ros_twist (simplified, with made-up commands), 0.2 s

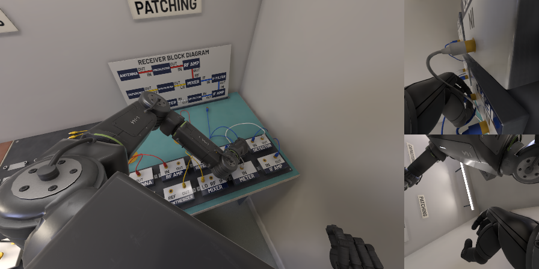R 277 -188 1086, 91 42 8, -24 35 91, 12, tips 14 22 90, 14 57 91, 5 36 63, -8 34 55, -18 33 50. L 508 77 888, 66 49 -57, -63 77 -7, 0, tips 9 -35 88, 15 -52 92, 5 -38 52, -8 -37 47, -19 -35 42. Base. Head 29 53. Camera 116 34 1446, 53 29 -80, 48 -88 0

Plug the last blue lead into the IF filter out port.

right_twist: {linear: {x: -0.002, y: 0.002, z: 0.001}, angular: {x: 0.00, y: 0.00, z: 0.00}}
right_gripper: {position: 0.012}
right_thumb: {thumb_x: 0.000, thumb_y: 0.000, thumb_z: 0.000}
right_index: {index_x: 0.000, index_y: 0.000, index_z: 0.000}
right_middle: {middle_x: 0.000, middle_y: 0.000, middle_z: 0.000}
right_ring: {ring_x: 0.000, ring_y: 0.000, ring_z: 0.000}
right_little: {little_x: 0.000, little_y: 0.000, little_z: 0.000}
left_twist: {linear: {x: 0.013, y: -0.003, z: 0.021}, angular: {x: -0.02, y: -0.02, z: 0.01}}
left_gripper: {position: 0.000}
left_thumb: {thumb_x: -0.012, thumb_y: 0.033, thumb_z: 0.040}
left_index: {index_x: -0.013, index_y: -0.027, index_z: 0.049}
left_middle: {middle_x: 0.000, middle_y: -0.001, middle_z: 0.010}
left_ring: {ring_x: -0.005, ring_y: 0.005, ring_z: 0.006}
left_little: {little_x: -0.001, little_y: 0.000, little_z: 0.005}
cmd_vel: {linear: {x: 0.000, y: 0.000}, angular: {z: 0.00}}
head: {pan: 0.00, tilt: 0.00}
